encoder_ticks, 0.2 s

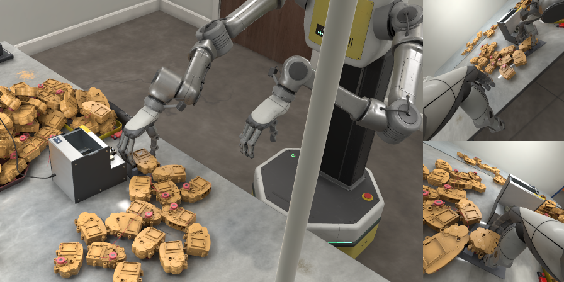R joints 67 20 -50 46 37 -58 55, 898 -141 43, 4 16 -99, 98 -21 0, 58, tips 12 13 134, 25 86 136, 7 87 136, -11 85 131. L joints 57 37 -41 104 42 -93 49, 712 138 152, -5 3 -100, -99 16 6, 82, tips 11 -2 134, 25 -100 136, 7 -100 136, -11 -101 131. Torso joints 615. Camera 1832 888 1116, -63 -52 -59, -67 74 7
2809,2276,1484,2576,2474,1389,2669,58,12,13,134,25,86,136,7,87,136,-11,85,131,2692,2469,1578,3232,2526,994,2603,82,11,-2,134,25,-100,136,7,-100,136,-11,-101,131,615

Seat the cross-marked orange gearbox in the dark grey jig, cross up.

2809,2277,1484,2576,2474,1388,2669,65,12,10,134,25,90,136,7,91,136,-11,89,131,2692,2469,1578,3232,2526,994,2603,82,11,-2,134,25,-100,136,7,-100,136,-12,-100,131,615
